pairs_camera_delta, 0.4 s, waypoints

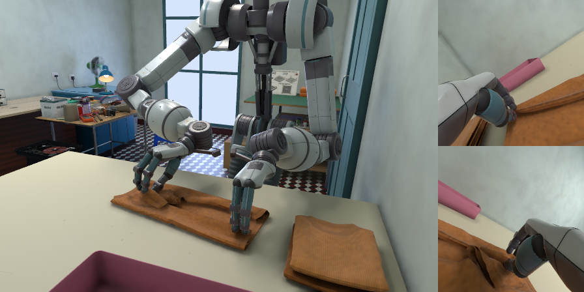R -204 123 848, -43 89 -16, -54 -40 -74, 15, tips 21 41 153, 30 76 155, 6 77 154. L 51 186 685, -18 97 -16, 27 20 94, 0, tips 21 -48 153, 30 -68 155, 6 -67 154. Base. Camera 1245, 3 -95 -31

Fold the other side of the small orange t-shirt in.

R: position x=+7 y=-19 z=+4 rotation rx=+1.3 ry=-1.9 rz=-1.5 grip=+11 thumb thumb_x=+0 thumb_y=-8 thumb_z=+1 index index_x=+0 index_y=+7 index_z=+0 middle middle_x=+0 middle_y=+6 middle_z=+1 | L: position x=+5 y=-17 z=+5 rotation rx=+1.7 ry=-0.5 rz=-0.7 grip=+11 thumb thumb_x=+1 thumb_y=+7 thumb_z=+0 index index_x=+0 index_y=-8 index_z=-1 middle middle_x=+0 middle_y=-8 middle_z=+0 | base forward=+0 left=+0 turn_left=+0.0
